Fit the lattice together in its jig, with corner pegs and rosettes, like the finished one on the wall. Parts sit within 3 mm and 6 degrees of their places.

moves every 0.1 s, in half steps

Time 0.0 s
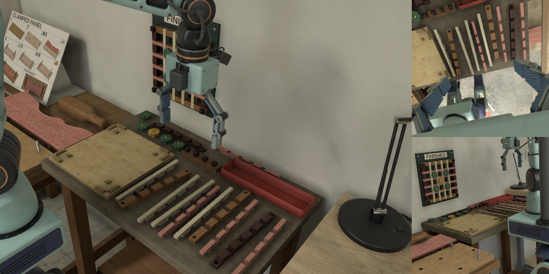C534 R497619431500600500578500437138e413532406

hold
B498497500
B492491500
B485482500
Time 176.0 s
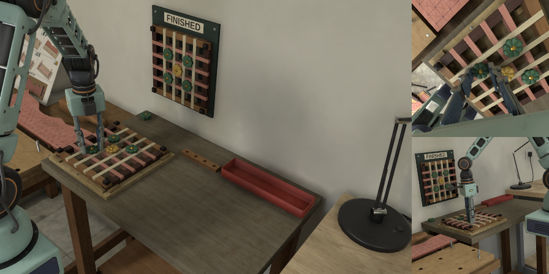C534 R422670488500600500588500547037e421541422

R500500500500500500506
hold
hold
R500498500
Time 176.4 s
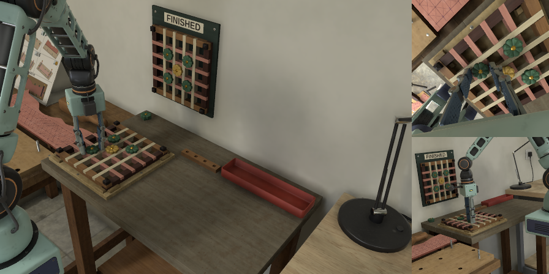C534 R422670488500600500588500547044e421541422

R500484500
R503470506500502500505
R510458521504512500500
R520460540506522499500
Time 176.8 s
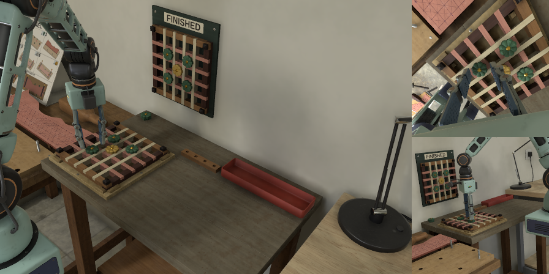C534 R423664491500600501590499543049e420540420

R527476554506528499500
R532494564508532499500
R534502565508536499500
R532500564508536499500
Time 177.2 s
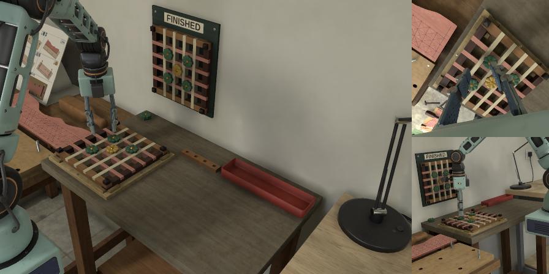C534 R430661504501600506598497520049e421543425

R532500566510534499500
R532500566510534499500
R532500566510534499500
R532500566510536497500
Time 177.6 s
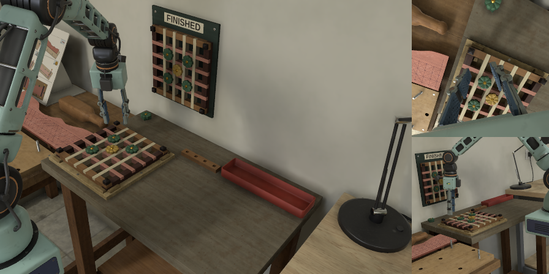C534 R436661516504599511600497497049e423549433

R534500565510536497500
R532500566510534499500
R532500566510534499500
R532500566510534497500
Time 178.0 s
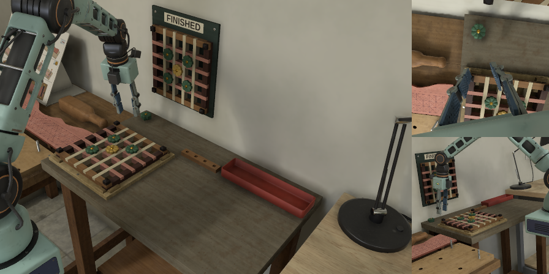C534 R444661533509598516594497467049e422556442

R532500564510534497500
R532504564510534499500
R531522560510530499500
R528538550508522497500
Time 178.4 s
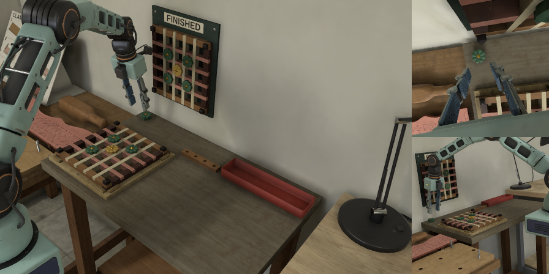C534 R451663546514597519583499444049e422566452

R519540532504512498500
R507530513502504500500
R502516504
hold
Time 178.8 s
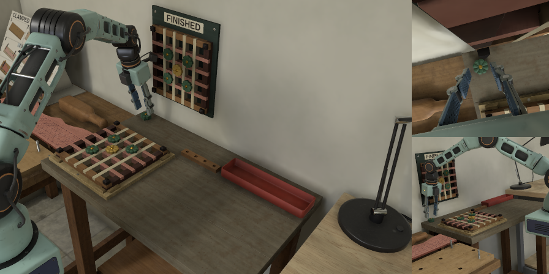C534 R453670551515597520580500440049e423572456

hold
R500500500
R502512502
R504522504
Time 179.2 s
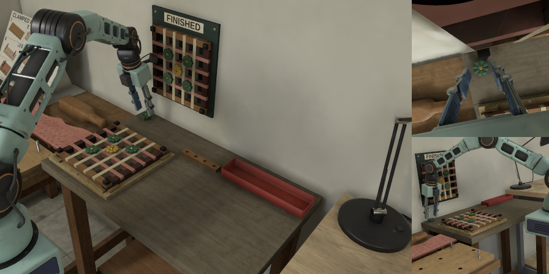C534 R453671551516597520580500440049e423573456

R505526506
R505522506
R502514504
hold
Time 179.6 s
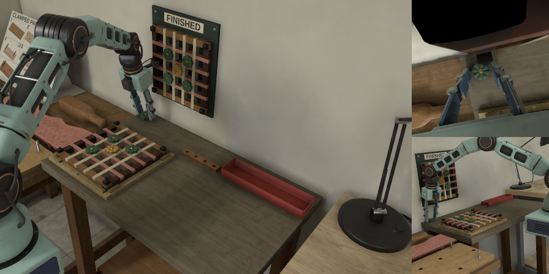C534 R454675552516597520580500440049e423576458

hold
R500500498500500500481
hold
hold
hold
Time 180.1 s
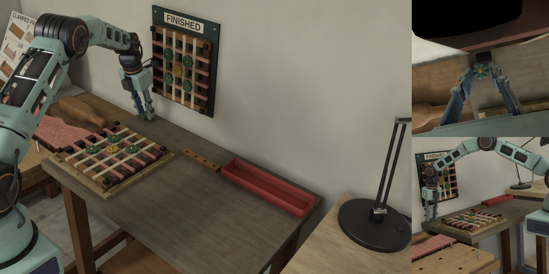C534 R454675552516597520580500440038e423575458

hold
hold
R498498500
R498486498
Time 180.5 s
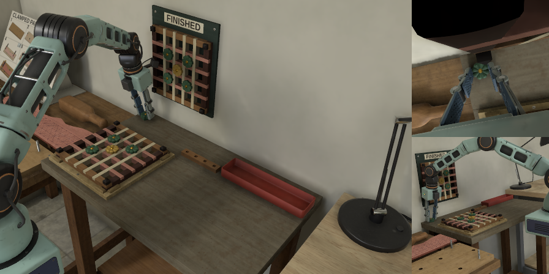C534 R454675552516597520580500440037e423575458

R495470492
R490448481500498500500
R485440465500496500500
R483452439500494500500
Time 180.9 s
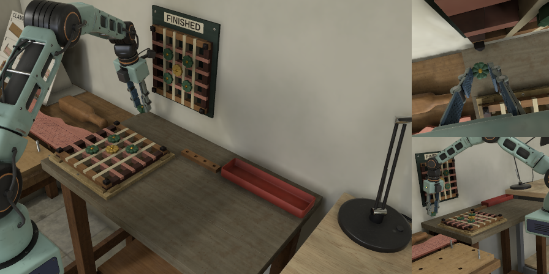C534 R452664546515596521581500442037e422567452

R481476415498490500500
R482492403498488500500
R481498399498488500500
R481500399498488502500
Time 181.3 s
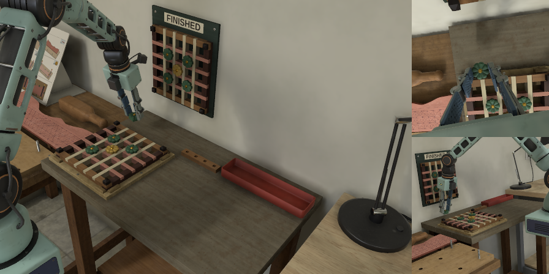C534 R448662525514596523586500449037e420551437

R481502401498488502500
R481502399498486500500
R481500401498486500500
R482500403496488500500
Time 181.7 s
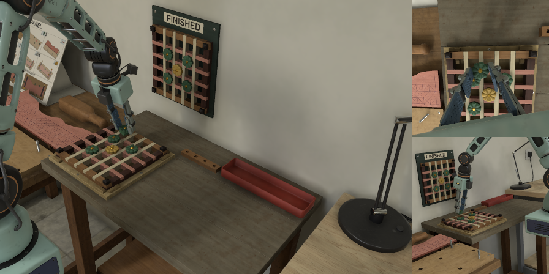C534 R444662503511596524591500458037e418540421

R481502399496488500500
R481502401498488500500
R482500405498488502500
R484504411498488502500
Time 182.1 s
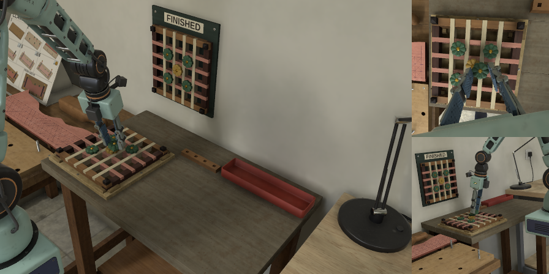C534 R440662482509596525594500467037e414534406

R487508425498490500500
R492518457498494500500
R497524486
R500518500498498500500
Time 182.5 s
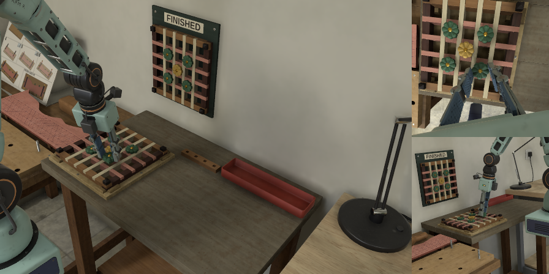C534 R438666474508597524596500470037e412533400

hold
hold
hold
hold
R500504500
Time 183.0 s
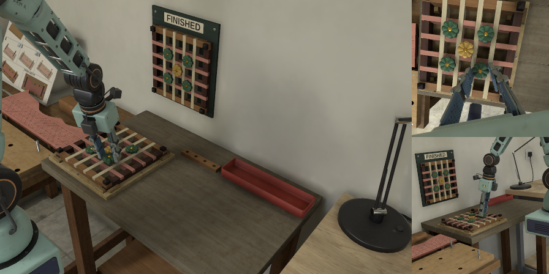C534 R438666474508597524596500471037e412533401

R500508500
R500510500
R500508500
R500508500
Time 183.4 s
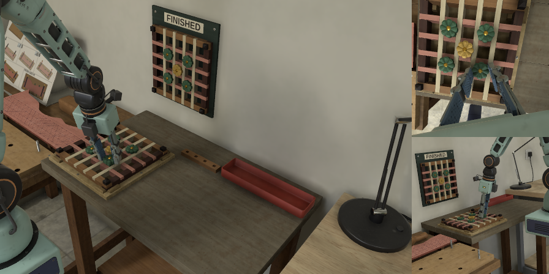C534 R438668474508597524596500471037e413533402

R500508500
R500508500
R500506500
R500504500
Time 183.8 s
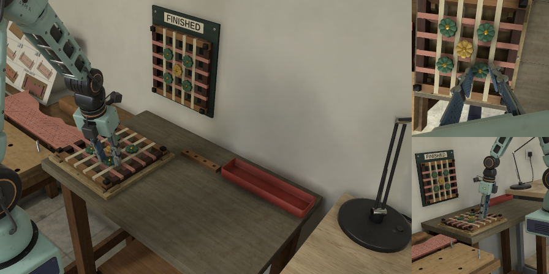C534 R438669474508597524596500471037e414533404

hold
hold
R500500500
hold
hold
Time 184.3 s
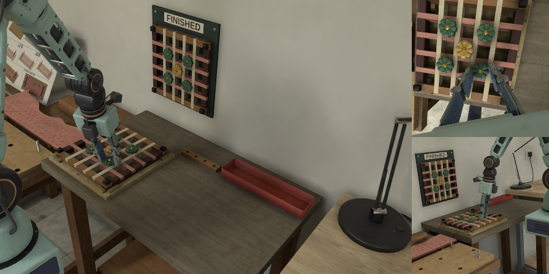C534 R438669474508597524596500471037e414533403

hold
R500500500500500500510
hold
hold
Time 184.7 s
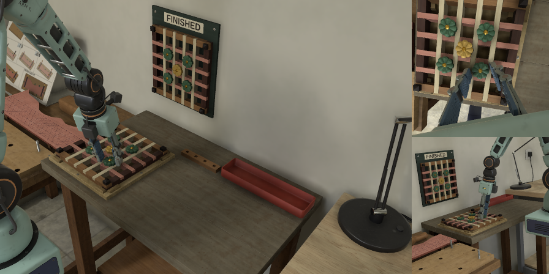C534 R438669474508597524596500471048e414533403

hold
R500496500
R500486496
R499470490
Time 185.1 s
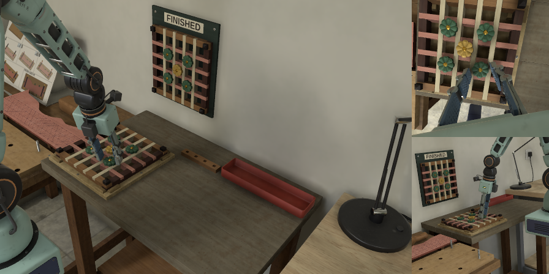C534 R438667473508597524596500471048e413533402

R502448482
R514438473496502502540
R535444459490506505540
R554456449486508505540
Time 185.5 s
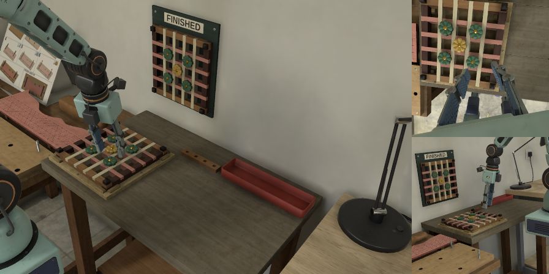C534 R443655466506598520595500468059e407531392

R567462444484508505540
R571466442484510505535
R569468442482510506500
R567470442482510506500
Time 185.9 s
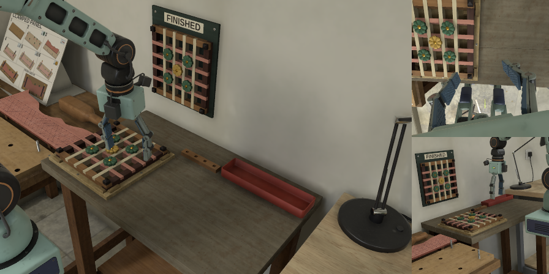C534 R458647453503600508592500462100e408531389

R562474448484508505500
R551478459488508505500
R534486473492506503500
R521492482494502501500
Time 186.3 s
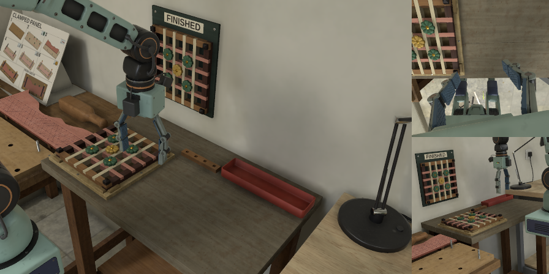C534 R468643445500600501590501457100e411531391

hold
hold
hold
R500500500
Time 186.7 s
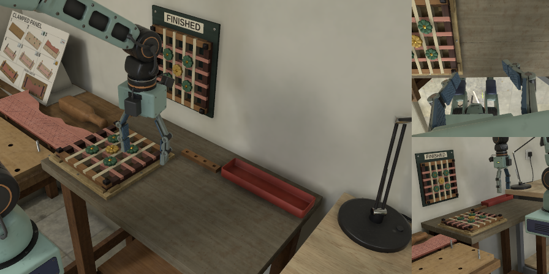C534 R469643445500600500590500457100e412531391

hold
hold
hold
hold
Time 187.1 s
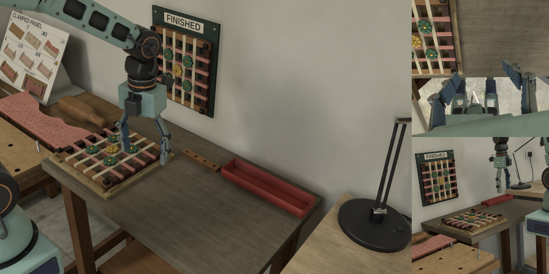C534 R469643445500600500590500457100e412531391

hold
hold
